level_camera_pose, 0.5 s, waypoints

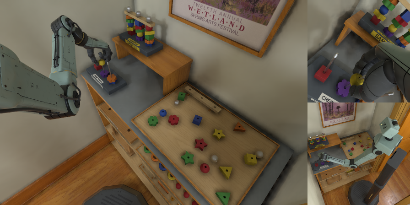R -285 550 759, 0 100 -1, 75 1 66, 29, tips 20 30 149, 31 77 150, 8 79 150, -13 49 77. Base. Camera 678, 0 76 64, 100 0 0
R429637440500600499575501566029t500500500i500500500m500500500r500500500 B500500500

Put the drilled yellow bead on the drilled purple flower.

R429652440500600500575500566025t500503499i499499499m500498500
